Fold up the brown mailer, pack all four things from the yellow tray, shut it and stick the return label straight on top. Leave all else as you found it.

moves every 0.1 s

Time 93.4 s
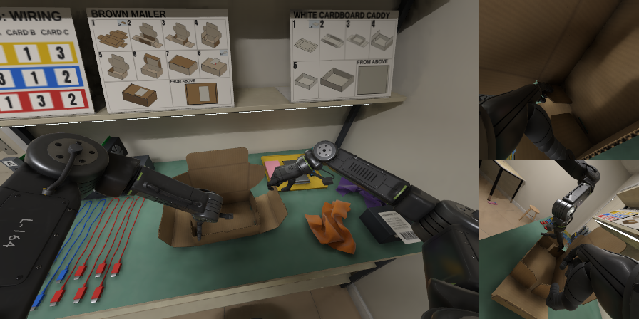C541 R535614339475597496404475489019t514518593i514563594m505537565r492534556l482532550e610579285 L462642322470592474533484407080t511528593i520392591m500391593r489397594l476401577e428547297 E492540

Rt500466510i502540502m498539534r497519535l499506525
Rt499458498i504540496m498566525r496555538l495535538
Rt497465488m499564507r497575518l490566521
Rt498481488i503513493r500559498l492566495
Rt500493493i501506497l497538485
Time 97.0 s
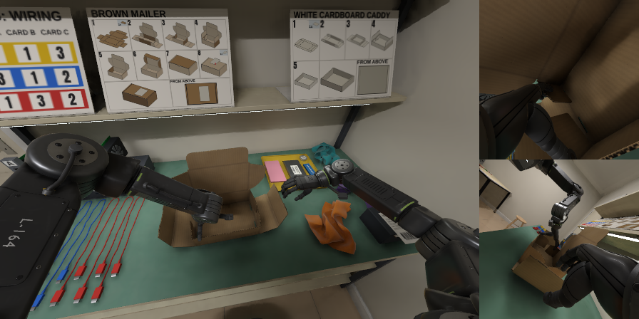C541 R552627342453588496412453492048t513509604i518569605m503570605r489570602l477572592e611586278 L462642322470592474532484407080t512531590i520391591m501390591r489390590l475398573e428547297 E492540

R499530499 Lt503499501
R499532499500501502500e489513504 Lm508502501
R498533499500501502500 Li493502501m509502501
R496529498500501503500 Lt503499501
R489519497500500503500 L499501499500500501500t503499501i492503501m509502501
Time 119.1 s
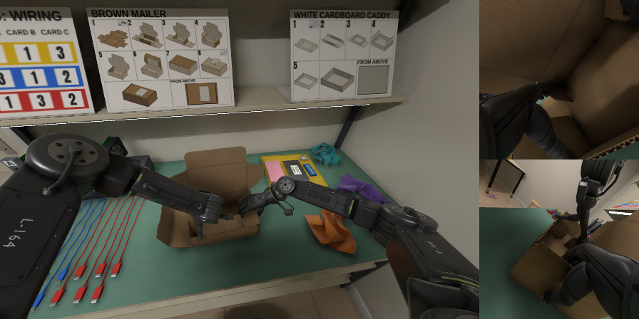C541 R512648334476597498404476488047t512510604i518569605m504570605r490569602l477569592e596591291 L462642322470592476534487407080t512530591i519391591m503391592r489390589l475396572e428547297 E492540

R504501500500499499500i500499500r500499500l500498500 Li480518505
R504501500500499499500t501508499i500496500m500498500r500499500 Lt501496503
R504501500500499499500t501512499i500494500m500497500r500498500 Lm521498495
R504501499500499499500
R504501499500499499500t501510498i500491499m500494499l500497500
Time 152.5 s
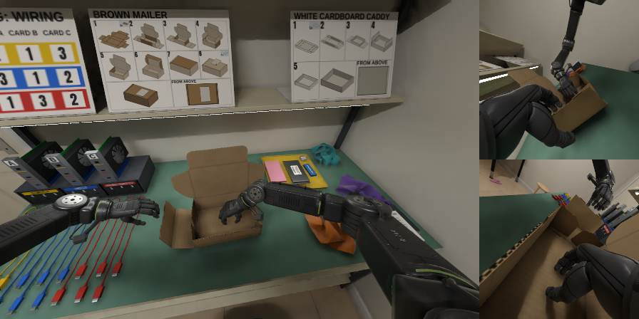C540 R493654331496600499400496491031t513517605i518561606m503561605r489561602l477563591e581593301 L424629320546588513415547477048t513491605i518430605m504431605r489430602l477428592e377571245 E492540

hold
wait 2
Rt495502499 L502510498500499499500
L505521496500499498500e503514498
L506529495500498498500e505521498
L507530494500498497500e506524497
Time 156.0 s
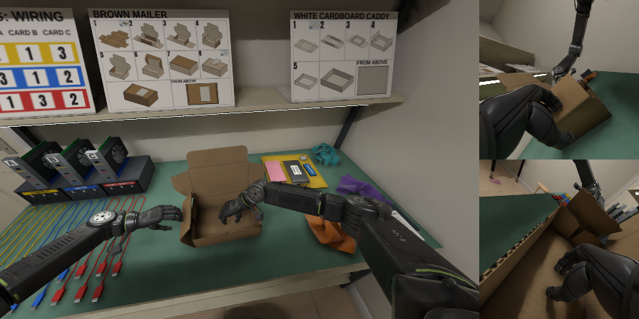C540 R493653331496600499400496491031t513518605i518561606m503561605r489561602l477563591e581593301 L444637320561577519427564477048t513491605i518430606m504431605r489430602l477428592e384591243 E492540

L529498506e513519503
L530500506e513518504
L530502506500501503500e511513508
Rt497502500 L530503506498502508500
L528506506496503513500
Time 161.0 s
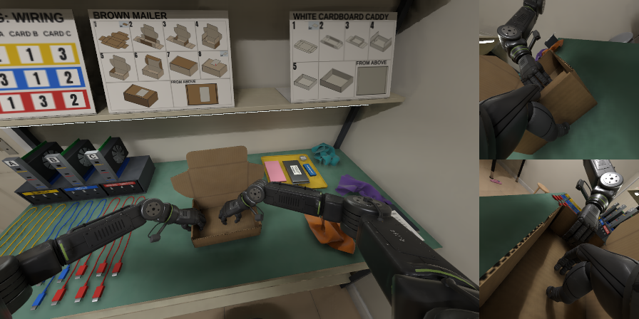C540 R493654331496600500400496491030t512518604i518561606m503561605r489561602l477563591e580593301 L460653323512599504403513478015t513474603i518447604m503446604r490442602l477444592e391589262 E492540

hold
Lt500492498i500506498m500503499l500501500
Lt500491498
Lt501482494i500511497m500505498r500502500
Lt503470486i499517494m500509497r500504499l501502500
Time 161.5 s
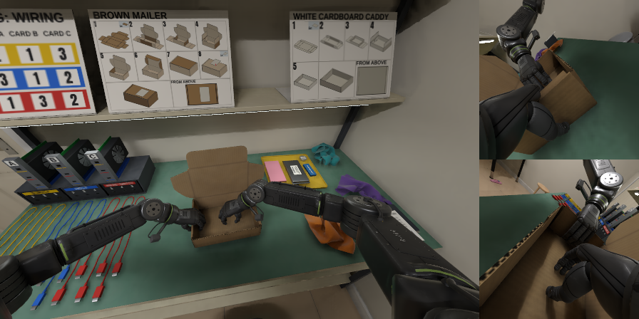C540 R493654331496600500400496491030t513518605i518561606m503561605r489561602l477563591e580593301 L460653323512599504403512478011t513473604i518450604m504448603r490444602l476445592e391589262 E492540

Lt505466481i499519492m500510496r500504499
Lt505465480i499518491m500509496r500504499l501502500
Li500516492m500506497l501502500
Rt499498500 Li499515493r500502500
Lm500505498r500502500l501502499
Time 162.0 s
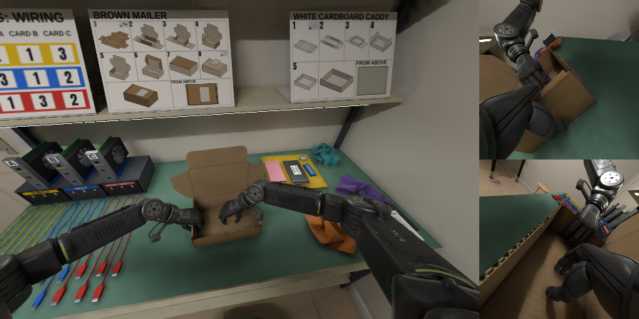C540 R493654331496600500400496491030t513518605i518561606m503561605r489561602l477563591e580593301 L460653323510599504403510478004t513471603i520455603m504453602r490449601l477448592e391588263 E492540

Li497514493r500502500
L501505499r500502500l500501500
L501503499r500502500
L501502499r500502500
L501500499r500502500l501501500
hold
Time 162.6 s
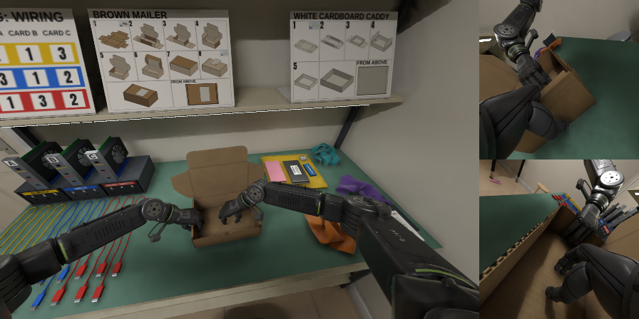C540 R493654331496600500400496491031t513518604i518561606m503561605r489561602l477563591e580593301 L460653323510599504403510478004t513471603i521455603m503453603r490452601l476450592e391588262 E492540

L501499499t505466480r500502499l501502500
hold
L501500499
Rt498500501
L501500499499499498500r500502499l500502500
Li496514492
Ll501502499
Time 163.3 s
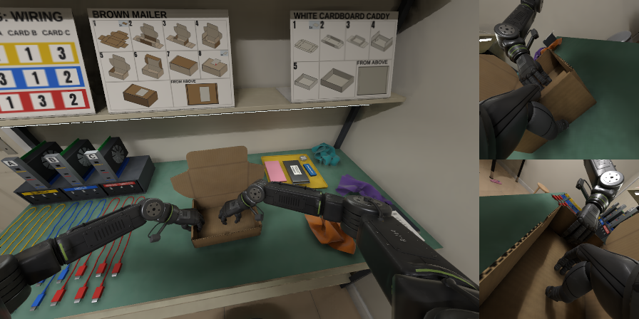C540 R493653331496600500400496491031t513518605i518561606m503561605r489561602l477563591e580593300 L460653322510599503403510478004t513471603i518455603m503453603r490453601l476452592e391588262 E492540

Ll502501500
Li499514493
Rt498499500 Li500513493l502502499
Ll501501499
Lt505468483i498513494m501504498
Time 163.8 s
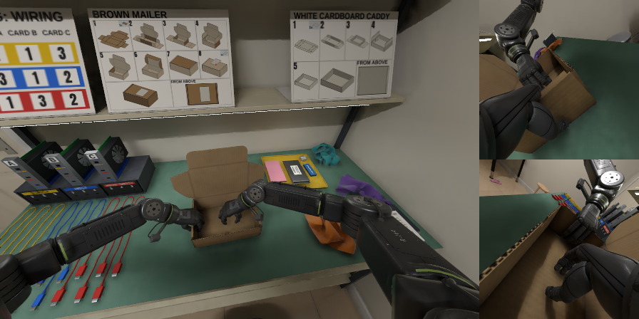C540 R493654331496600500400496491031t513518605i518561606m503561605r489561602l477563591e580593300 L460653322510599503403510478004t513471603i519455603m503453603r490453601l477452591e391588262 E492540

Lt503475488i497509496m501502499r500501500
Rt498500500 Lt503479492i498506498m500501500
Lt503483493i500504498m500499500
Lt502485495i501503499l501500500
L500503500t502486495i500502499m500499500l500499500
L500507500t502487496i500501499
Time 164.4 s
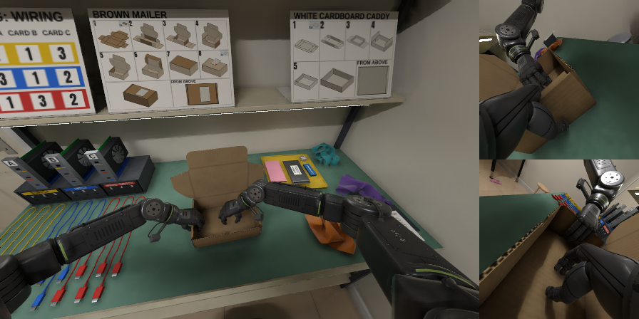C540 R493654331496600500400496491031t513518604i518561606m503561605r489561602l477563591e580593300 L460653322510599503403511478006t512472604i517454604m504452603r490452601l477451591e391588262 E492540

L500510500t502488496r500501500
L500513500m500499501
L500516499t502489497i500501500
L500519499t501488496r500500501
hold
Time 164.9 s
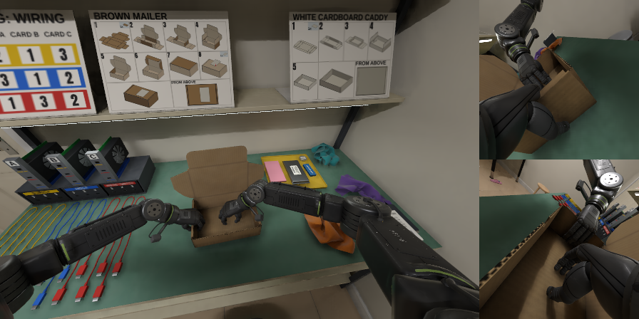C540 R493654332495600500401495491030t512518604i518561606m503561605r489561602l477563591e580593301 L460654324510599505403511478008t513473604i517454604m504451604r489453601l476451591e391589263 E492540

Lt501488496
Lr500501500
Rt501499501 Lr500502499
hold
hold
hold
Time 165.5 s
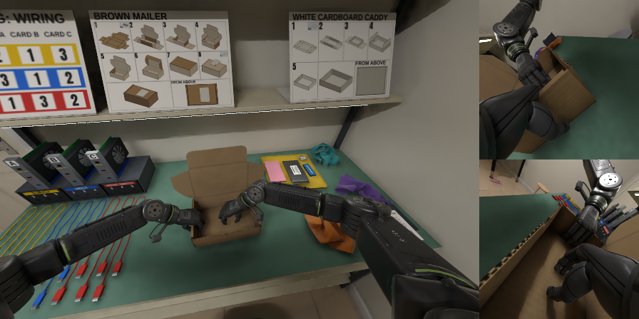C540 R493654332495600500401495491030t512519604i518561606m503561605r489561602l477563591e580593301 L459654324510599505403511478008t513473604i517454604m504451604r489454602l476451591e391589263 E492540

hold
Rt501498500
Rt502498500
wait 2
L499516498496500499500
L499516498496500501500
Rt502498501 L499516499496499503500
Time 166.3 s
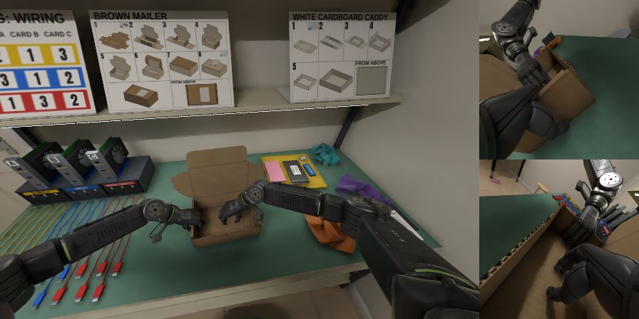C540 R493654332495600500401495491030t512518604i518561606m503561605r489561602l477563591e580593301 L459654324508600505403509478007t513472603i517454604m504451604r489453602l476451591e392589264 E492540

L499516499496499503500
L500515499496499502500r500501500
L500515499496500501500
hold
Rt503499501
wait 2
Lt500495499i500501500r500501500
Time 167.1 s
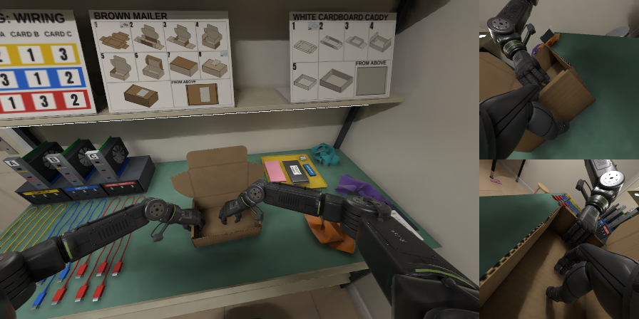C540 R493654332495600500401495491030t512518604i518561606m503561605r489561602l477563591e580593301 L460654324505600504403506477007t513472603i517453604m504451604r489453602l476451591e392588264 E492540

Lt500499500i500500501r500499500l501500500
Lt500501500i500499500m500499500l500499500
Lt500501500i500497500m500498500r500498500l500498500
Lt500501499i500496500m500497500r500497500l500497500
Lt500502500i500495501m500496501r500497500l501496500
Lt500508500i500487502m500489501r500489500l501490500
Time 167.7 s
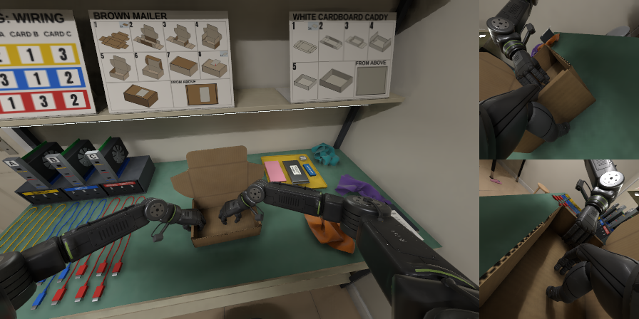C540 R493654332495600500401495491030t512518604i518561606m503561605r489561602l477563591e580593301 L460654324505600504403506477011t513475603i517453603m504450603r489450602l475448591e392589264 E492540

Lt500510501i500484503m500487502r500491500l502490500
Lt500511501i501482503m499487502r500492500l501492500
Lt500509501i501483502m499490501l502496500
Rt503498501 Lt500508501i501483502m499492501
Li501484502
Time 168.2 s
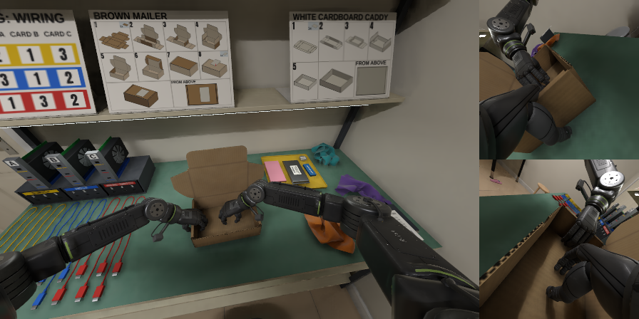C540 R493654332495600500401495491030t513518605i518561606m503561605r489561602l477563591e580593301 L460654324505600504403506477030t513482604i518441604m503436605r489440602l476438592e392589264 E492540

L499512498t499507501m500497501
L499508498497500498500t499507501i500487501m500499501
L499503498498500497500t499507501i500488501m500501501
L499498499498500496500t500506501i500492501m500502501
Rt502498500 L499491499499500496500i500507500m500504500
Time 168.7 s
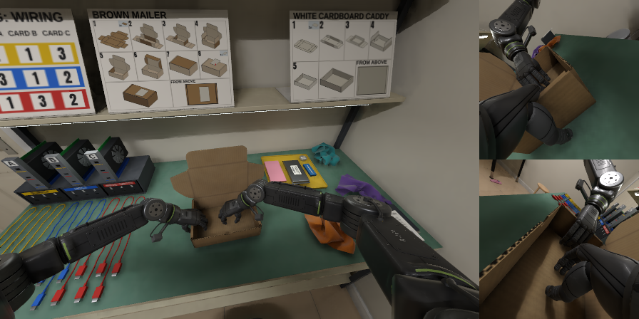C540 R493653331495600500401495491030t514518605i518561606m503561605r489561602l477563591e580593301 L460654323507600503403508477042t512486605i518427606m503435606r489439602l476438591e392588263 E492540

Rt501498500 L499482499500500495500t501502501i500511500m500504500
Rt500498500 L500471499501500495500t500495500i500510499m500503499
L500462499501500495500t500494499e490485496
Rt499499501 L499459499500500496500i500502500e490483497
L496461499500500497500t500497499e490483497
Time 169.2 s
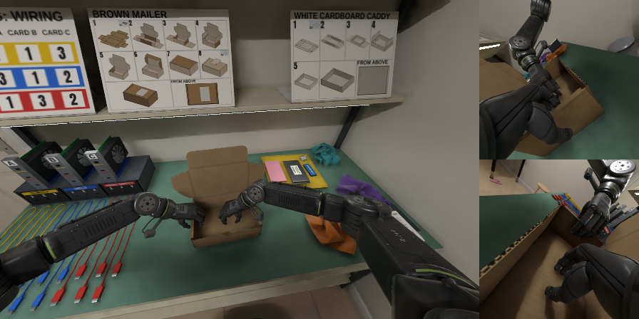C541 R493654331496600500400496491031t514518604i518561606m503561605r489561602l477563591e580593300 L460642322514599503404514477032t512483604i518439605m503439605r489439602l477438591e388584260 E492540

L492469500t500499500
Rt499499500 L487479500499500500500
L487489501499500502500
L491495500
Rt499499500
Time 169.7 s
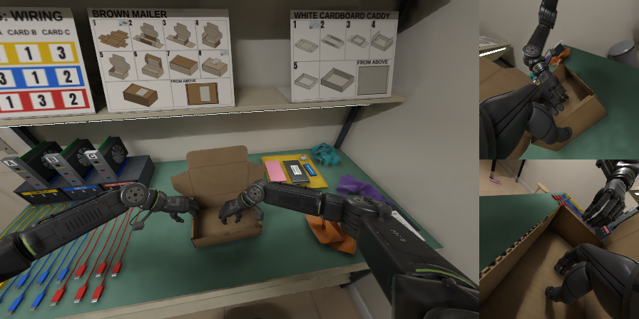C540 R493653331496600500400496491031t514517604i518561606m503561605r489561602l477563591e581593300 L456633322514599503404514477031t512482604i518439606m503439605r489439602l477438591e386580259 E492540

hold
hold
Rt498500501 L500505499
L499508499
L499510499
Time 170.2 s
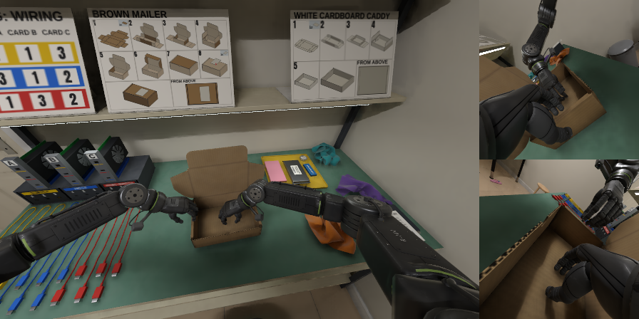C540 R493653331496600500400496491031t513518604i518561606m503561605r489561602l477563591e580593300 L455634322513599503404514477031t512482604i518439606m503439605r489439602l477438591e385580258 E492540

L500510500
L500509500
Rt498500500 L500510499
L500512499500500500500m500500501
L500513499m500500502
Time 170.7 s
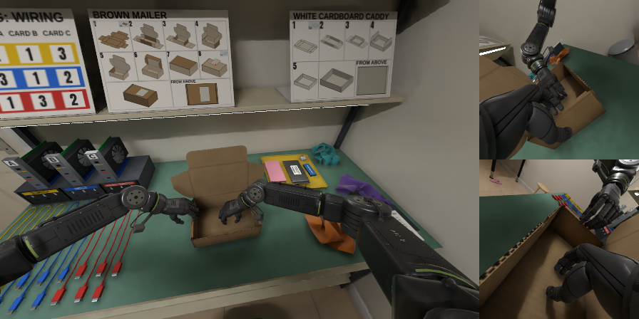C540 R493654331495600500400495491030t513519604i518561606m503561605r489561602l477563591e580593301 L455636323514599504404515477031t512482604i518438606m503439603r489439602l477438591e385581259 E492540

L499513499i500501500
Lm501500504
Li500502499
Rt499499501 Lm501500505
hold
Lm500499506
Rt500498500 Lm500498506
Lm500497507
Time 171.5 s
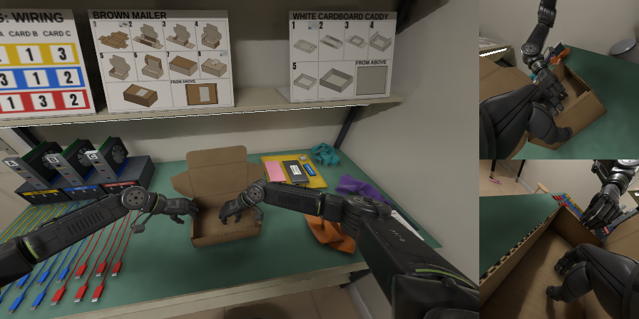C540 R493653331495600500400495491030t512519605i518561606m503561605r489561602l477563591e580593301 L455636323515599505404516477030t512482604i518439605m504441603r489439602l477438591e385582259 E492540

R500503499500499501500 L498509499i499501501
R501498498500497501500 L498503499m500496507
R502487497500496501500t500498501 L498498499i500501500
R501471498 L499492499i501500500
R501457499t501500500 L500484499m500496503
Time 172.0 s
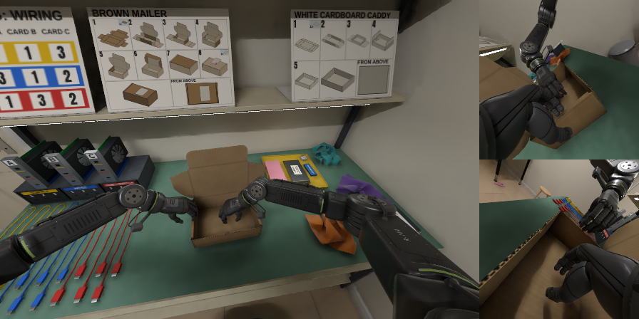C541 R494650330495600500401495488032t512517605i518561606m503561605r489561602l477563591e582592300 L455634322515599504404515477030t512482604i518440605m504440608r489439602l477438591e385581257 E492540

R501451498 L501474499i500499500
R505449498500501500500t500501500e511475507 L495469497499496501500m500499498
R510449498499503500500 L485472493499491502500m500501497
R521453498499508499500 L476477490499485502500m500502496e484479478
R534461498499513499500 L471481488498482502500
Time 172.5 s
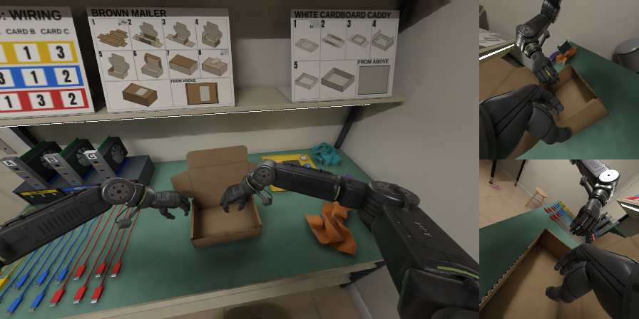C541 R497629329495600500401495491031t512518605i518561606m503561605r489561602l477563591e588582301 L451624321512599504406513469031t512482604i518439605m504438607r489439602l477438591e381575253 E492540

R546469498499518499500 L469483488498481502500
R554476498499521499500 L469484487498480502500
R557480499499523499500 L469484488498480502500
R558482499499523499500 L469484488498480502500
R558483499499523499500 L468484488498480502500
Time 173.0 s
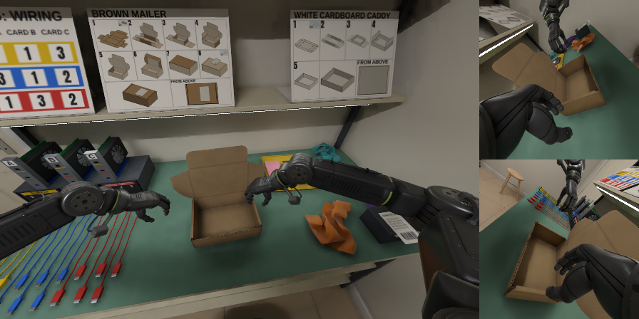C541 R520618329496600501403496524031t512518605i518561606m503561605r489561602l477563591e607574290 L436617316508600504420509441031t512482604i518439605m504439606r489439602l477438591e375567240 E492540

R558483499499523499500 L468484488498480502500
R558483499499523499500 L467484488498480502500
R558483499499523499500 L467484488498481502500
R558483499499524498500 L468484488498481502500
R558483498499524498500 L468484488498480502500
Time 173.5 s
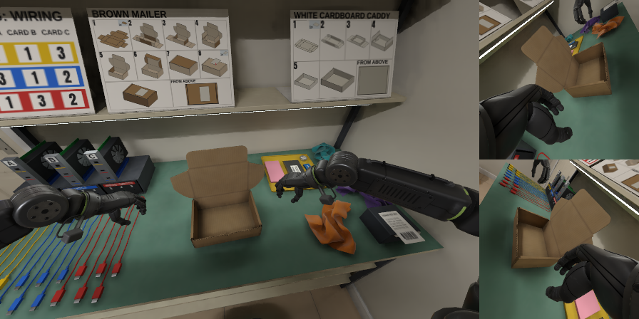C541 R544611330498600501416498555031t512518605i518561606m503561605r489561602l477563591e622564273 L422610311504600503440505420031t512482604i518439605m504439606r489439602l477438591e373560227 E492540

R558483498499523498500 L468484488498480502500
R558483499499523499500 L467484488498480502500
R557482499500523499500 L468484488498480502500
R557482499500523498500 L468484488498480503500
R547485499500519498500 L473487490498484502500
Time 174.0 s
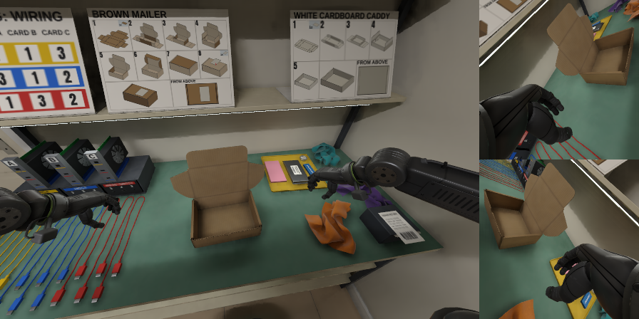C541 R568603329499600501439499579031t512518605i518561606m503561605r489561602l477563591e629554255 L408603307501600501465501406031t512482604i518439605m504439606r489439602l477438591e373554216 E492540

R530491499499512499500 L483492493499490502500
hold
hold
hold
L500499499500500500500
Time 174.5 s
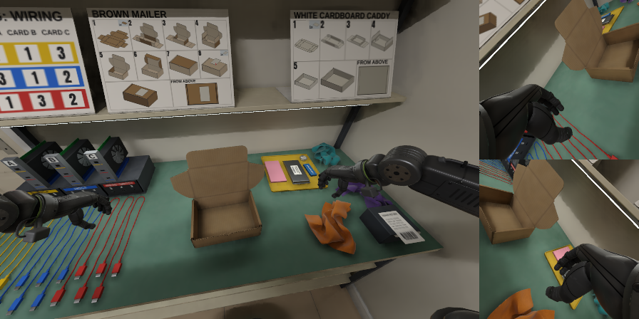C541 R573602329500600499445500584031t512518605i518561606m503561605r489561602l477563591e630552250 L405602305500600500471500404031t512482604i518439605m504439606r489439602l477438591e373553213 E492540

R500499498
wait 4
R501500499
hold
hold
hold
B500499501
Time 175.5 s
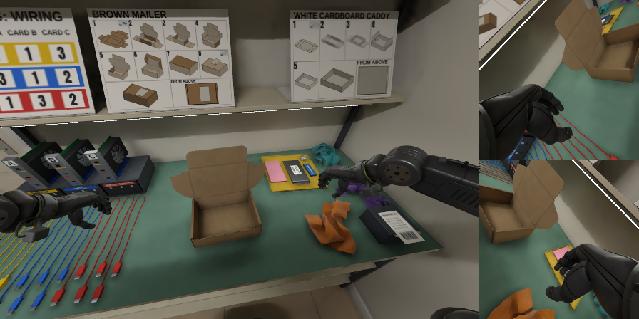C541 R574602329500600500445500584031t512518605i518561606m503561605r489561602l477563591e630552250 L405602306500600500471500404031t512482604i518439605m504439606r489439602l477438591e373553213 E492540

B499494508
L500499499 B497483520
R502500499 B496470535
B495459548
B494451558
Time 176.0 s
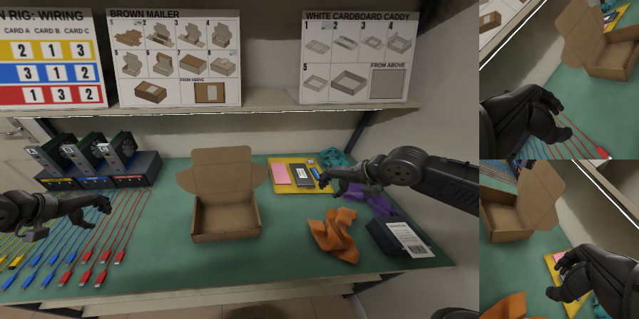C540 R574602329500600500445500584031t512518605i518561606m503561605r489561602l477563591e633552252 L406602306500600500471500404031t512482604i518439605m504439606r489439602l477438591e378553211 E492540

B494444566
B494440572
B494438573
B494440571
B494444567
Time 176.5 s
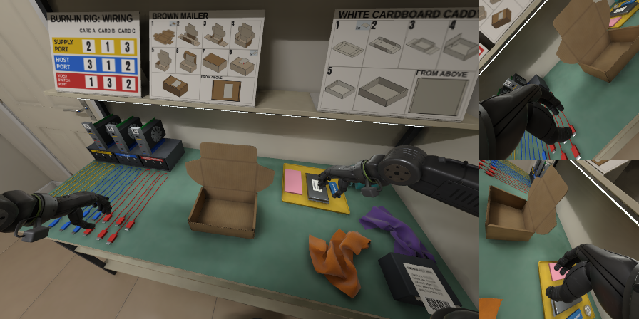C540 R573602330500600500445500584031t512518605i518561606m503561605r489561602l477563591e629552250 L405602306500600500471500404031t512482604i518439605m504439606r489439602l477438591e373553214 E492540

B494451559
B495459548
B496470536
B498482522
hold
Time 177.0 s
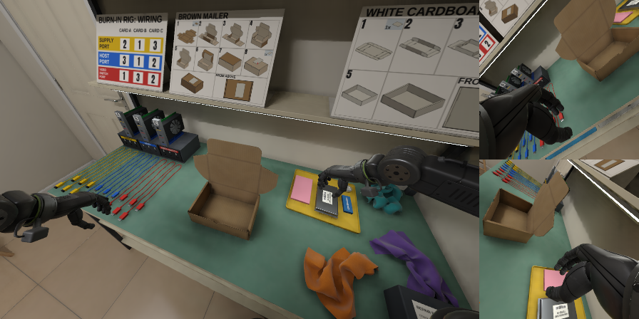C540 R573602330500600500445500584031t512518605i518561606m503561605r489561602l477563591e628552250 L404602306500600500471500404031t512482604i518439605m504439606r489439602l477438591e371553213 E492540

hold
hold
hold
hold
hold
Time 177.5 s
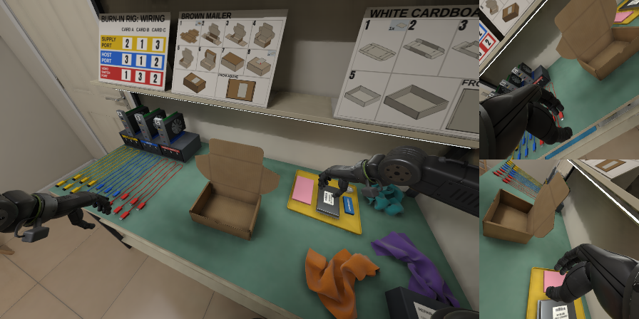C541 R574602329500600500445500584031t512518605i518561606m503561605r489561602l477563591e630552250 L405602306500600500471500404031t512482604i518439605m504439606r489439602l477438591e374553213 E492540

hold
hold
hold
hold
hold
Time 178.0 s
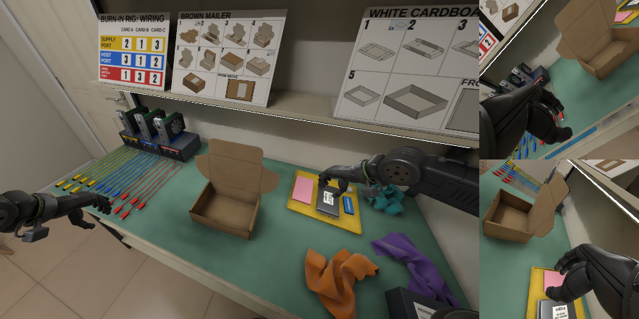C541 R574602329500600500445500584031t512518605i518561606m503561605r489561602l477563591e630552250 L405602306500600500471500404031t512482604i518439605m504439606r489439602l477438591e373553213 E492540

R503513513500494500500t500497500i500503500m501502500r500503500l500503500
R505526527500487500500t500492500i500508500m501508500r500509500l500506500
R506537538500483500500t500487500i500513500m500513500r500514500l500513500
R507540542501481500500t500483500i500517500m500517500r500516500l500515498
R508541543501481500500t500482499i500518499m500518500r500516500l500515496
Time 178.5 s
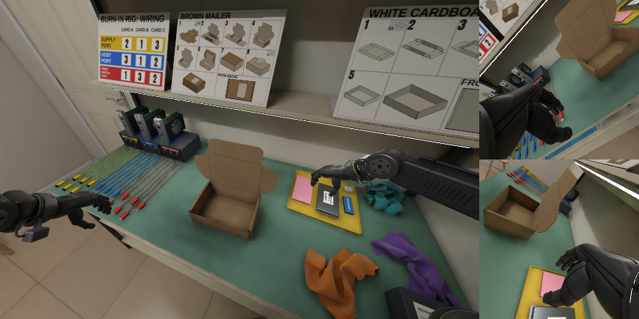C541 R575610338500600499434501575050t512508605i518571606m503571605r489572602l477573592e627558260 L405602306500600500471500404031t512482604i518439605m504439606r489439602l477438591e373553213 E492540

R508540542501481500500t500482497i500517497m500518499r500515500l500513494
R507541542501481500500t500485496i500513496m500514497r500513498l499513493
R507541542501480500500r500510498
R507541543501480500500i500504498m500504498
R506538540501482499500
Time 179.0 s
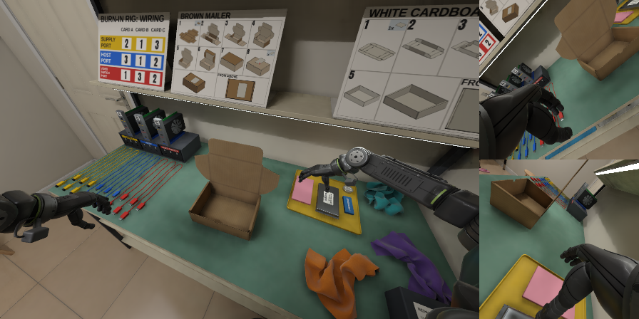C541 R578628356499600499416500554081t512486601i518593602m503593603r489593600l476591584e617571279 L405602305500600500471500404031t512482604i518439605m504439606r489439602l477438591e373553213 E492540

R504527528502487499500l500501499
hold
Rl500501499
R500500500l500503498
R500500499500500500500l499503498
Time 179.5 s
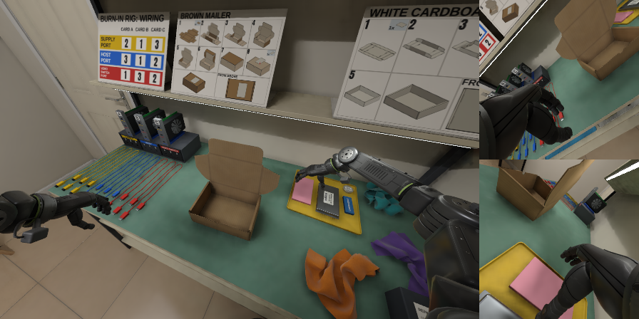C541 R580636365500600500409500541081t512485601i518594602m503594603r489594600l477591584e610577286 L405602305500600500471500404031t512482604i518439605m504439606r489439602l477438591e373552213 E492540

R500500500
Rl499500500
Rl500499500
R498507499t500503501r500497501l501496502
R494522499t500513504i500495502m500497501
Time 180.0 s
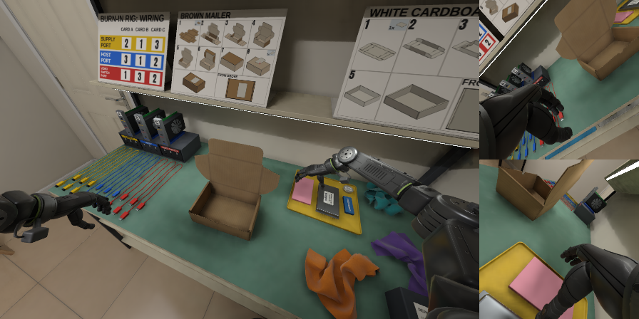C541 R580637365500600500409500541081t512485601i518594602m503594603r489594600l476591583e609577287 L405602305500600500471500404031t512482604i518439605m504439606r489439602l477438591e373552213 E492540

R492533500t500503501i500498501m500498501
R493535500t500509502i500496501m500498500
R496531499t501523502i499489503m500494501e489512506
R499525498t501500500i500499500m500499500
R503517497t500511502i500492503m500494502
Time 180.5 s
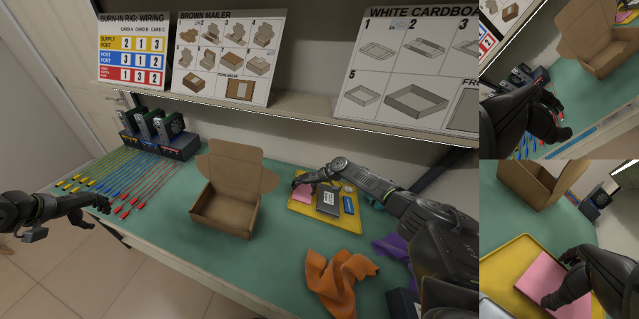C541 R577649366500600500409500541071t513503605i517585604m503589604r489591601l477589584e605582289 L405602305500600500471500404031t512482604i518439605m504439606r489439602l477438591e373553213 E492540

R506509496t500485498i500504500m500501502r500498501l500497502
R505504497t500486497i500505499m500502501r501500500l500500501
R503505498t500482496i500507498r500501500
R500505500t500487496i500503499m500502499
R499504501t500495498
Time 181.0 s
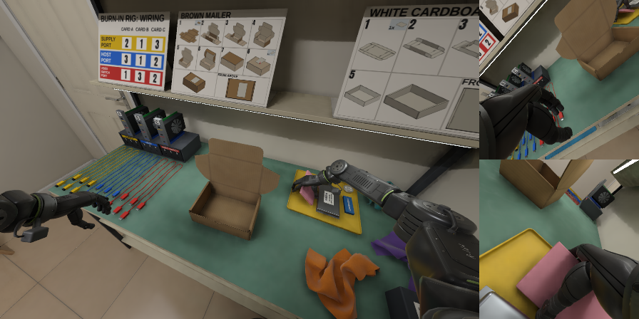C541 R579652365500600500409500541081t513487602i518590604m503590605r489591601l476589585e604583289 L405602305500600500471500404031t512482604i518439605m504439606r489439602l477438591e373553213 E492540

R500503500
Rt500501500
Ri500499500
Rt500503501
hold
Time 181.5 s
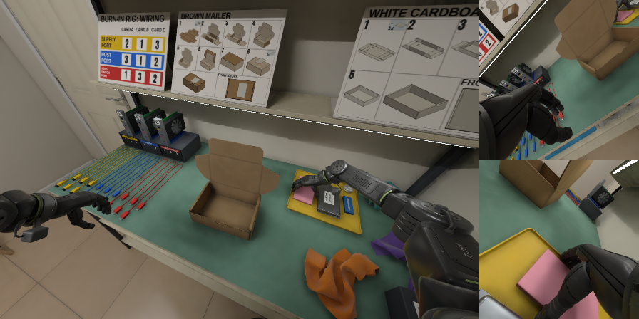C540 R578653366500600500409500541081t513484601i518592603m503591605r489592601l476589585e604584290 L405602306500600500471500404031t512482604i518439605m504439606r489439602l477438591e373553213 E492540

Rt500504502
Rt500507503i500496502m500498501r500497501l500497502
Rt500509503i500495502m500495500r500495501l500496503
Rt500509503r500495501
Rt500509503i500494502m500495500r500495500l500497502
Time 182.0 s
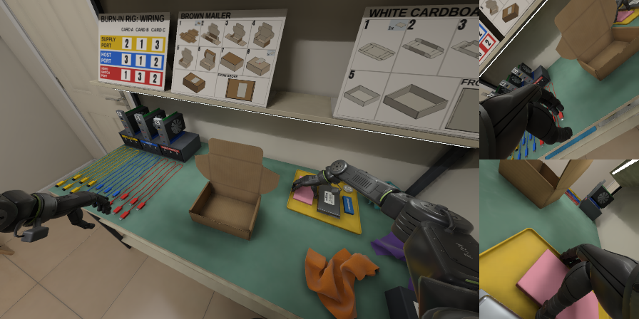C540 R578653366499600500409499541081t513490603i518591603m503586605r489588602l476585587e604584290 L405602306500600500471500404031t512482604i518439605m504439606r489439602l477438591e373553213 E492540

Rt500503501m500494500r500495500l500500501
Rt500497499m500499501r500495500
Rr500495500l500498501
Rr500495500l500502499
Rr501500500
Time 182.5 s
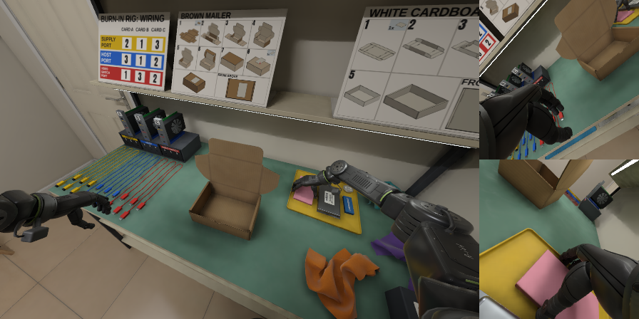C540 R578653366499600500409499541081t513488603i518590604m503585606r489582602l476584588e604584290 L405602306500600500471500404031t512482604i518439605m504439606r489439602l477438591e373553213 E492540

Rt500504501i500499500r500502500l500499500
Rt500509503i499496501m500498500l500498501
Rt500515504i499491503m500494500r500498500l500496502
Rt500515503r500498500
R500496499t500513503i500490503r500497501
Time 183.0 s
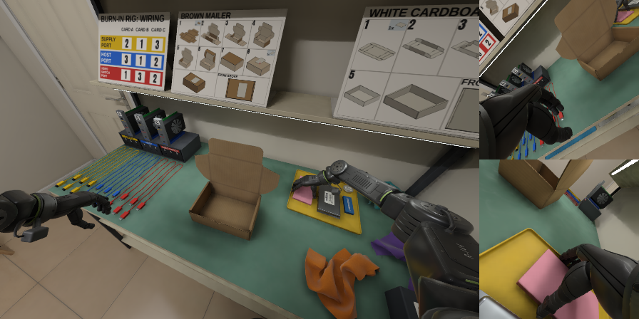C540 R578653366499600500409499541081t513492604i518590604m503585606r489583602l476582589e604584290 L405602306500600500471500404031t512482604i518439605m504439606r489439602l477438591e373553213 E492540

R501483499m500494500r500496501
R499470496499501499500t499511502i500494502m500492500
R496459490499504499500i500497501m500494500r501497500
R490461479497509499500
R484468467494515500500
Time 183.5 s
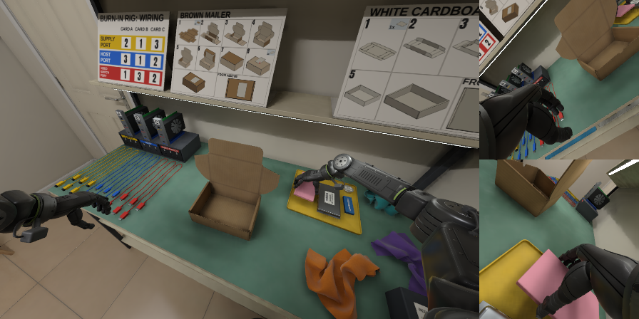C541 R577643364501600499410501543081t514492604i518586605m503584605r489583602l476581589e610578285 L405602305500600500471500404031t512482604i518439605m504439606r489439602l477438591e373552212 E492540

R478476459492519500500
R476482454491521501500
R474484453491522501500
R474485452491523501500
R474486452491523501500t498513502i500498500r500497501
